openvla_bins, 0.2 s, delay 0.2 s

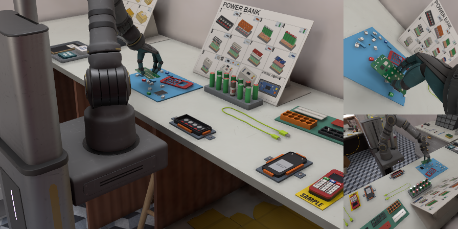R -80 -155 1613, 0 90 44, 86 -22 46, 33, tips 12 16 104, 18 60 106, 3 63 105. Base. Camera 640, 0 -90 -44

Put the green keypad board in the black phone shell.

155 139 104 129 146 137 57 128 128 128 128 128 128 128 128 128 128 128 128
